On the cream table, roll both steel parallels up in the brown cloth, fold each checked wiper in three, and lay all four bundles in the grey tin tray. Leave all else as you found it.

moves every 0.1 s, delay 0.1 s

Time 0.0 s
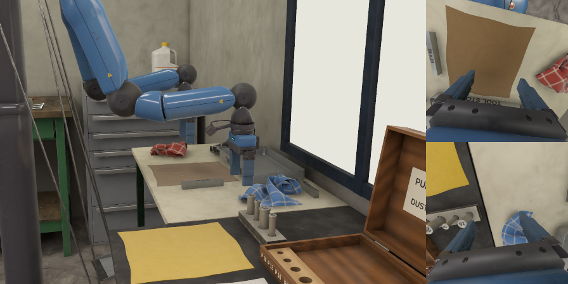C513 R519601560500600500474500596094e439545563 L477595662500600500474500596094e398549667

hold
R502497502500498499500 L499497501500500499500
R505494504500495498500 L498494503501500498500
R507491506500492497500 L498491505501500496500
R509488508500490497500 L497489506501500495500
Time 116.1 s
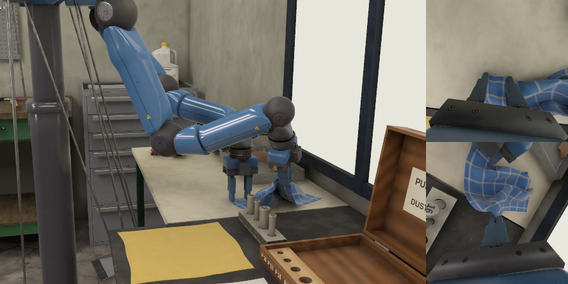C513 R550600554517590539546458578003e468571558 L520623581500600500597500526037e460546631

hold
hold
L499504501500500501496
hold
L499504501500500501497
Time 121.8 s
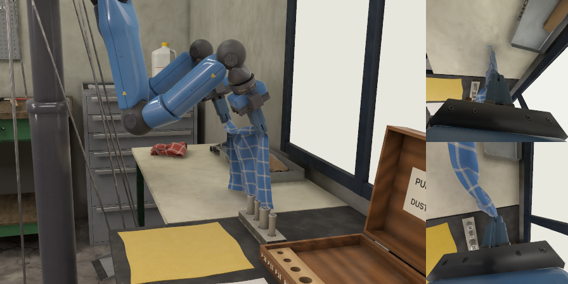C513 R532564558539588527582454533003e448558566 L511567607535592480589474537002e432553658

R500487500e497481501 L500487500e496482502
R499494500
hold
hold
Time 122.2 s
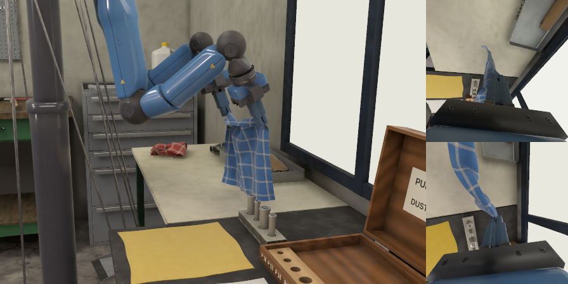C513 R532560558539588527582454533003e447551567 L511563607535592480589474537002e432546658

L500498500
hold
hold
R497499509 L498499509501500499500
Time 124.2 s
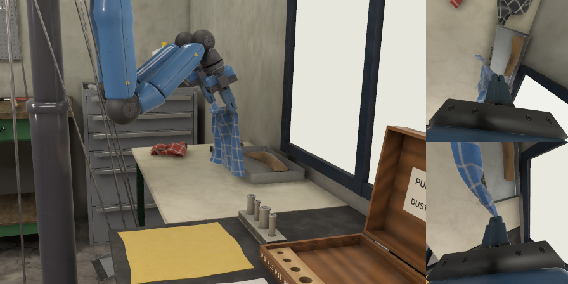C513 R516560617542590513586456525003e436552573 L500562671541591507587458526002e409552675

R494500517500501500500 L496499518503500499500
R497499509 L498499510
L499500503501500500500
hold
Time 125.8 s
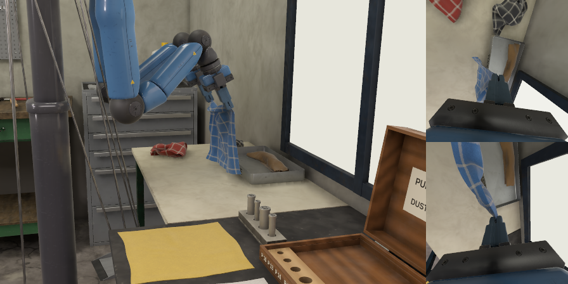C513 R514560625542590512587456523003e438552575 L499562679543590511586456524002e406552676

hold
hold
hold
R500502497499500501500 L498502503
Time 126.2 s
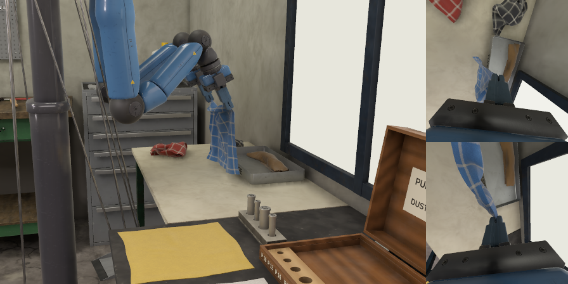C513 R514560625542590512587456523003e438552575 L499562679543590511586456524002e406552676

R499505495 L496505505500500501500
R498507495499500501500 L495507505500500502500
R496509495499500502500 L494509503500500502500
R493514495499500503500 L492514500499500503500
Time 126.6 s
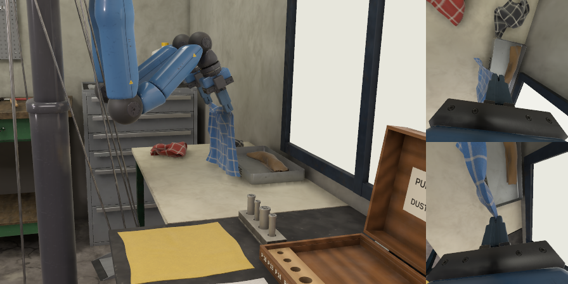C513 R513562623541590511587457524003e437552574 L498564681541590511587457524002e405552676

R490518495499500503500 L489518497499500503500
R487519496499500503500 L487519496499500503500
R484519495499500503500 L484519495499500503500
R480518494500500503500 L480517494499500503500
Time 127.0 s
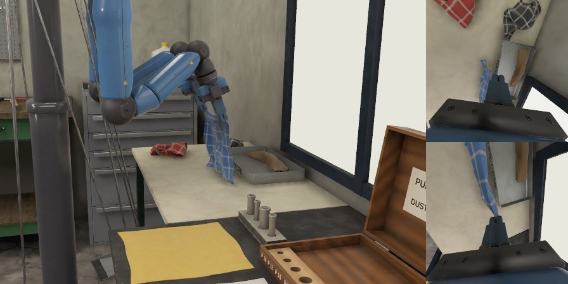C513 R509569621537592510589462525003e433552571 L493571680537592510589462524002e399552676

R476516493500500503500 L477516493
R474513492499500502500 L475513492500501502500
R474511492499500502500 L474511491
R474509492 L474509492499500502500
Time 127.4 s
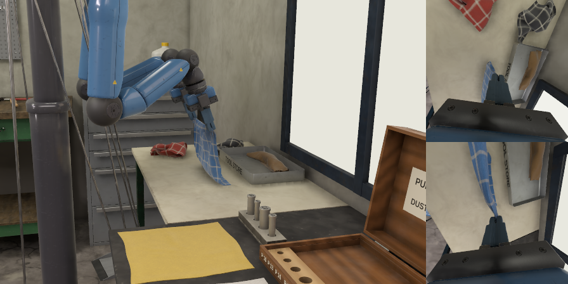C513 R497577618533594509590466525003e425551563 L482579677533594509591466524002e388550677

R475507492500500502500 L474507492
R475506492500500502500 L475506492499500502500
R476505492499500502500 L476505492
R480504493 L480504493
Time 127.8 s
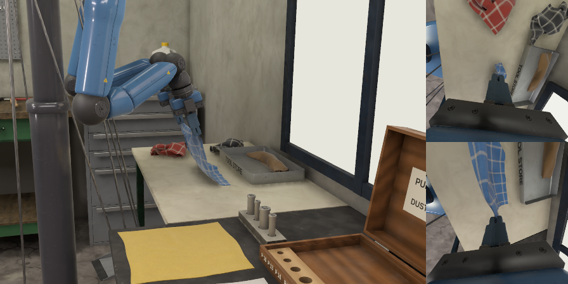C513 R486581615531595508591468526003e418549554 L470582674531595508591468525002e377547679

R485503495 L485503495500500501500
R492501498500501501500 L492501498
R498500500
R500500500500500501500
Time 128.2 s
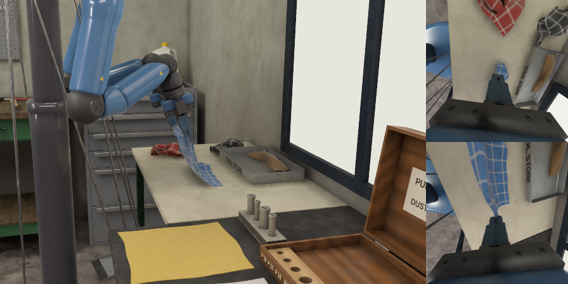C513 R480581614530595508592469525003e416547548 L464583672530595508592469525002e370545683

hold
hold
hold
hold
hold
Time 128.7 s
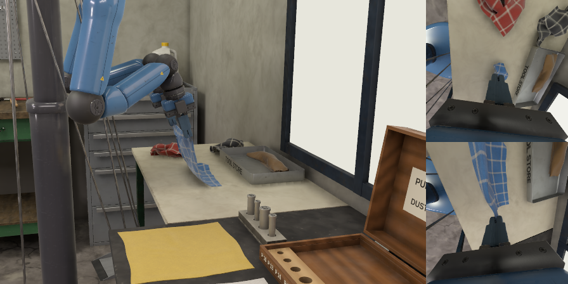C513 R480582614529595508592470525003e416547548 L465583672530595508592469525002e370545683

L500500500
R502497501500500499500 L502497501
R507490503 L506490502500500499500
R512483504501500498500 L511483503500500498500
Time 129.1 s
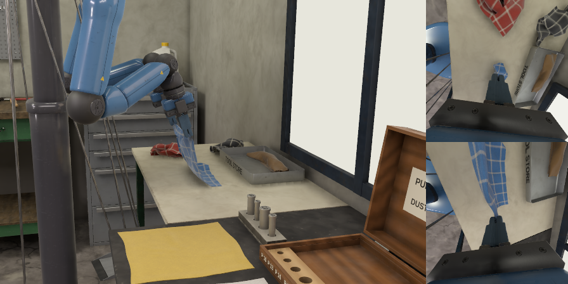C513 R481580614530595508592469525003e416547549 L465582672530595508592469525002e371545682

R516478505501500497500 L516478505501500498500
R519475506501500497500 L520475507501500497500
R521474507501500497500 L522474507501500497500
R523475508501500496500 L523475507501500497500
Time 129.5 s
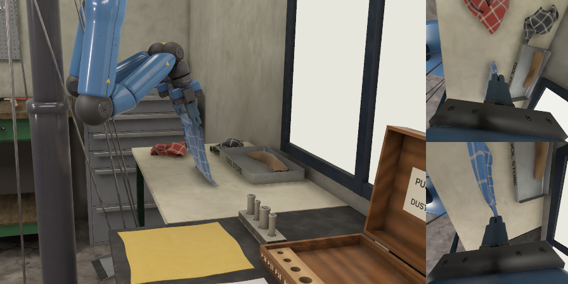C513 R489570616534594510590465525003e420550556 L473572675534594509590465525002e378548679

R525476508501500496500 L524477508501500497500
R527477508501501497500 L526478509501500497500
R529478509501501497500 L530478509501500496500
R532480510501500497500 L533479510501500496500
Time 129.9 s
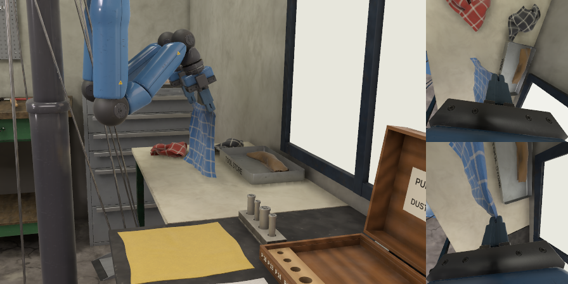C513 R500560619539592511588460524003e429552567 L484562678538592510589461524002e393551676

R534482511500500497500 L534481511502500497500
R534486511500500497500 L534486510501500498500
R533491510 L533492510
R532496510 L532496510500500499500
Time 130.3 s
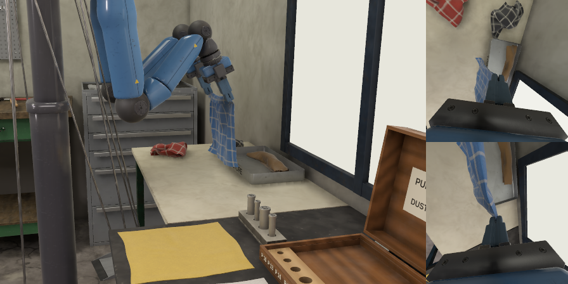C513 R516553623542590511587456524003e442552578 L500555682542590511587457524002e411552676

R534498511 L534498511
R535499511 L534499511
R533500510 L533499510
R529500509 L529500509
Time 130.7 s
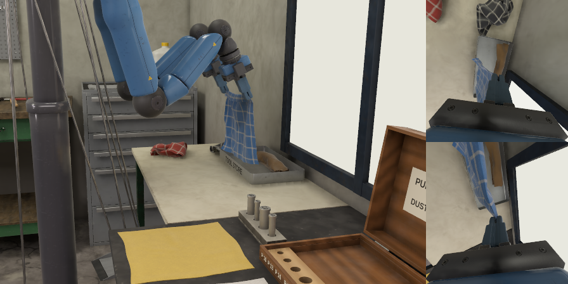C513 R529552627542590511587456524003e453549585 L513554686542590511587457524002e425550676

R522499507 L522500507
R515502505 L515502505
R509508503 L510507503
R506513502 L507513502
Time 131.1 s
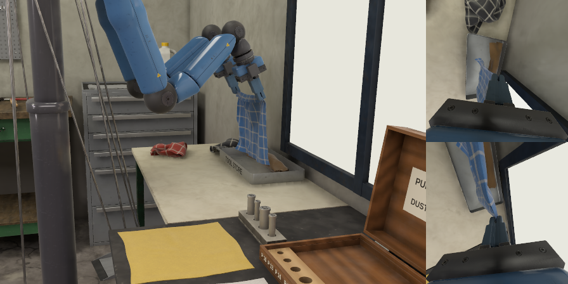C513 R541553630542590511587456524003e460547588 L524555689542590511587457524002e434548678

R505518502 L505518501
R504520501 L504519501
R503517501 L503517501
R503512501 L502513501
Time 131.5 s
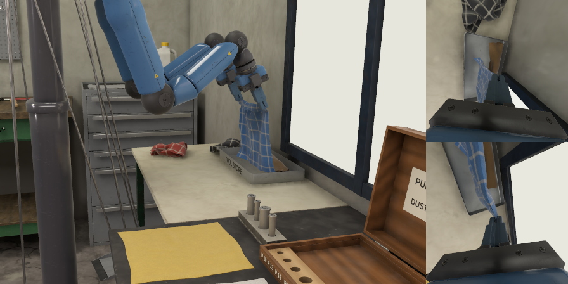C513 R543561631542590511587456524003e459547587 L527563689542590511587456524002e432548678

hold
hold
hold
hold
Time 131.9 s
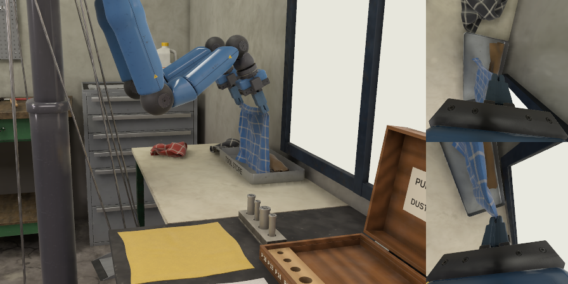C513 R544564631543590511587456524003e458547587 L527566689542590511587456524002e431549678

L500500500
hold
hold
R495501498 L495501498
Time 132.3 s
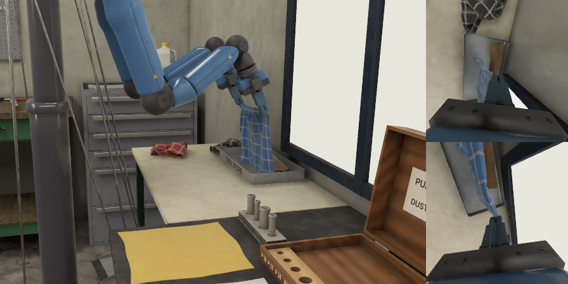C513 R543564631543590511587456524003e458548587 L527566689542590511587456524002e431549678

R489502496500500501500 L490502497500500501500
R485502495 L486502496
R483503495500500501500 L483502495500500501500
R481504494500500502500 L481504494500500501500
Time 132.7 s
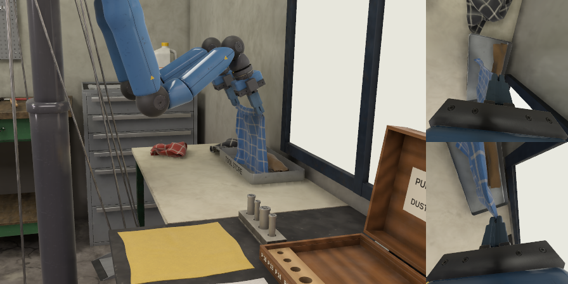C513 R539565630542590511587457524003e455549585 L523567688541590511587457524002e428549677

R481505494500500502500 L481505494500500501500
R482507494500500502500 L483506494500500502500
R482508494 L483508494
R483511495499500501500 L482512494500500501500
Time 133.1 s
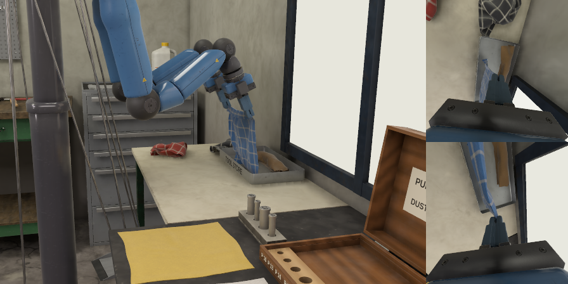C513 R531567627539591511588459524003e449550582 L515569686539591511588459524002e421551676

R483515495499500502500 L482516495499500501500
R482519494 L483519495499500501500
R483521494500500501500 L483521495500500502500
R484522495500500502500 L484522495500500502500
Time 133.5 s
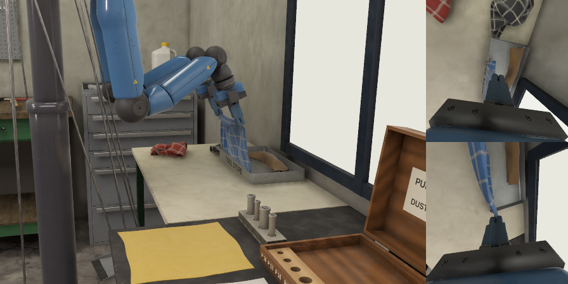C513 R522575625537592511589461524003e442552577 L506577684537592511589461524002e411552676

R486522496 L486522495499500502500
R488524496499500503500 L488523496499501502500
R489525496499500504500 L489525497499501503500
R489524497499500503500 L490524497499500503500
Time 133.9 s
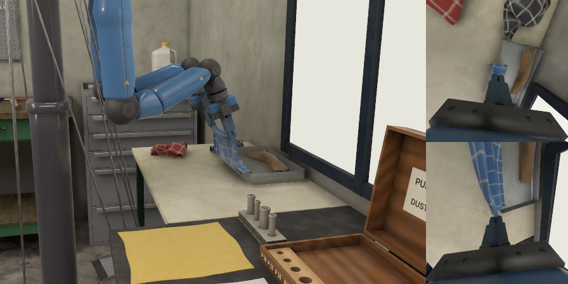C513 R516585623534594510590465525003e435552572 L500587682534593510590464524002e403552676

R488522497499500503500 L489522496499500503500
R486517496499500503500 L485518495499500503500
R483513494499500503500 L482513495499500503500
R479511493499500503500 L479510494499500503500
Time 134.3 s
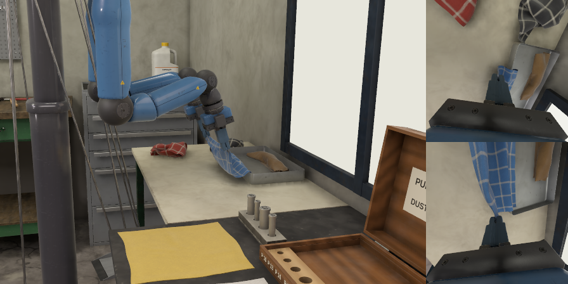C513 R510594622529595508592470525003e431552569 L494597681530595508592469525002e399552676

R476509492499500503500 L476508492499500503500
R475505492499500503500 L475506492499500503500
R475503492 L475504492
R476501493500500502500 L476501493500500502500
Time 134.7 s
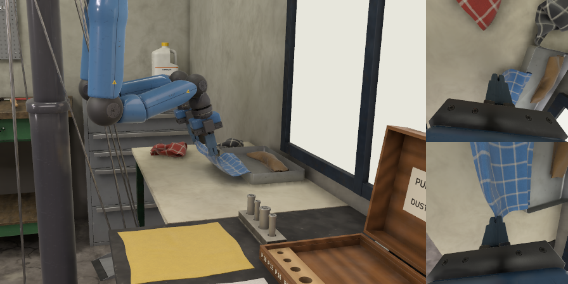C513 R500598619525596507593474526003e425551564 L484600678526596507593473525002e390551676

R476499493 L476499493
R476498492 L476498492
R476498492 L476497492
R477498493500500501500 L477497493499500501500
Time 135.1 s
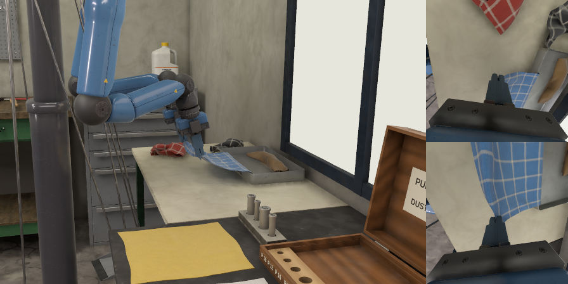C513 R489597616524597507593475526003e419550557 L473599675524597507593475525002e380549678

R479497494 L479498493
R484498495 L483498495
R488499496 L488498497
R494499498 L494499498
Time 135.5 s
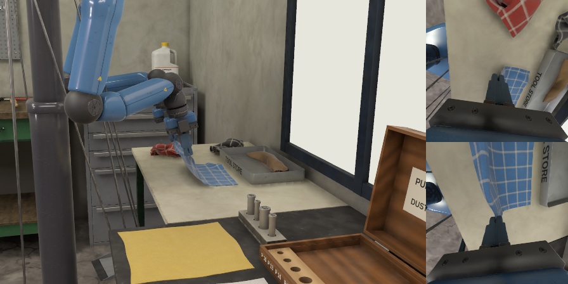C513 R480596614524597507593475526003e415547549 L464598672524597507594476525002e372546681

R498500499
hold
hold
hold
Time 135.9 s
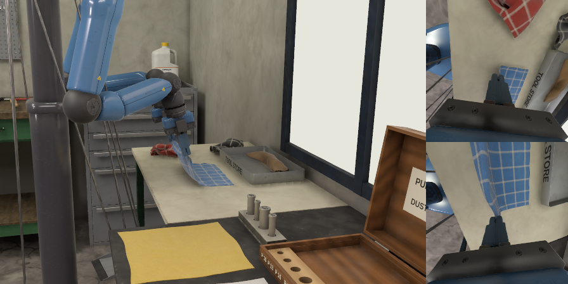C513 R479596613523597507594475526003e414547548 L463598672523597507594476525002e371545681

hold
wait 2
R505497501499501501500 L505497500500500501500
R510495501499501502500 L512494501500501502500
R514494501499501502500 L517491502499501503500
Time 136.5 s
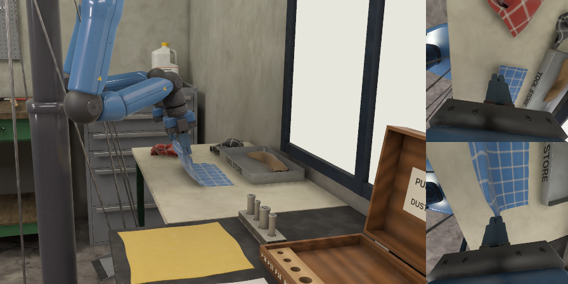C513 R481595613523597507594476525003e415547549 L465597672523597507594476525002e372545681

R517493501499501502500 L519490502499501503500
R519493502499501503500 L521490502500501503500
R520494503498502503500 L522492503500501503500
R520497504498502503500 L522495505499501503500
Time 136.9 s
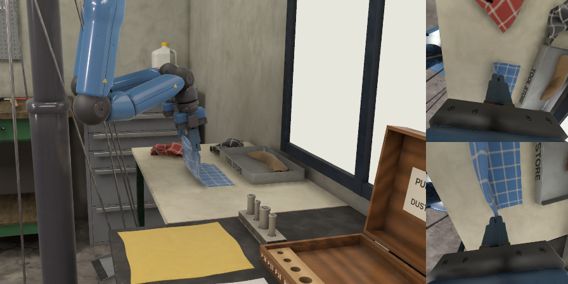C513 R487593614519598506595480524003e418550557 L472594673519598506595480524002e383549678

R520499506499501504500 L522498506499501503500
R522501507499500504500 L523501507499500503500
R524503507499500503500 L524503507499500504500
R525505508499500503500 L525505508499500504500
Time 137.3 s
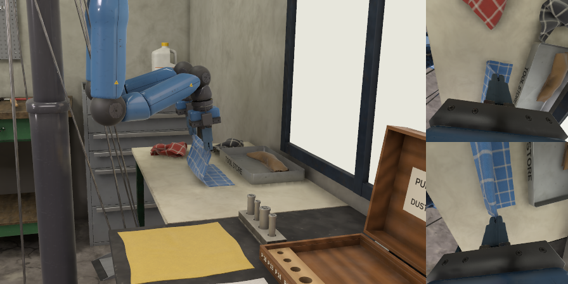C513 R498593616513599503596486523003e427552566 L484593675513599504596486523002e396552676

R525506508499500504500 L524506508499500504500
R523506507499500504500 L522506507499500504500
R521506507499500503500 L521507506499500503500
R519508506499500503500 L519508506499500503500
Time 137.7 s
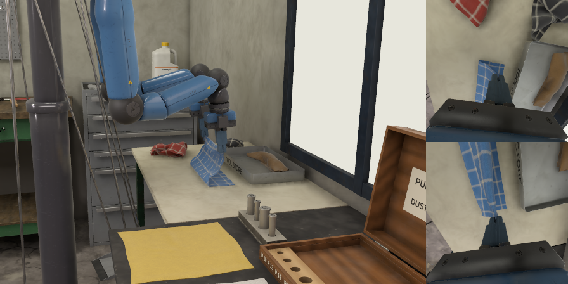C513 R509596619507600502597493523003e438552574 L495596678507600503597493523002e410552676

R517510505499500503500 L517509505499500503500
R515511505499500503500 L516511505499500503500
R515512505499500503500 L515512505499500503500
R514512504499500502500 L513512504499500502500
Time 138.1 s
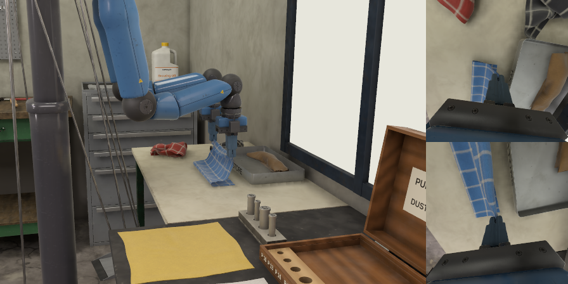C513 R517600621502600500597498523003e446551579 L503601680502600501597498523002e421551676

R512511504499500502500 L512512504499500501500
R510510503 L510511503500500501500
R508510502 L508509502
R507509502 L507509502
